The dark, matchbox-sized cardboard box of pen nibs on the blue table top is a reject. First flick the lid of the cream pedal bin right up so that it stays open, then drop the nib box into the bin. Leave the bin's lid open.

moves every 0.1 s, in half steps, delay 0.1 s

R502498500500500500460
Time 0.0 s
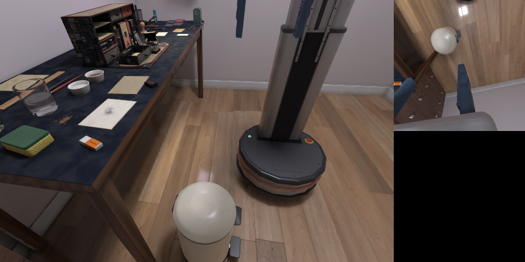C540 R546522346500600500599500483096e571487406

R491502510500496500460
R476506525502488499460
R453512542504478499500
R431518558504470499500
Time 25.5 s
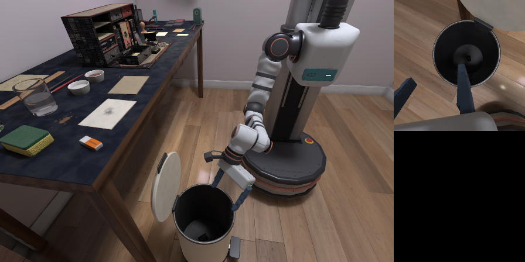C540 R511645346458586472444500583096e559615421

hold
hold
hold
hold
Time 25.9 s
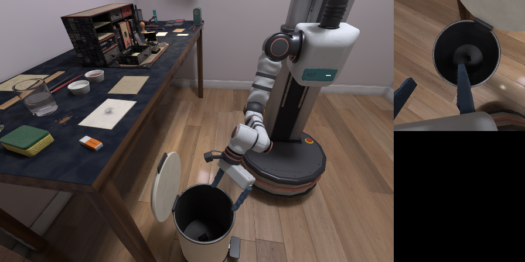C540 R511645346458586472444500583096e559615421

done
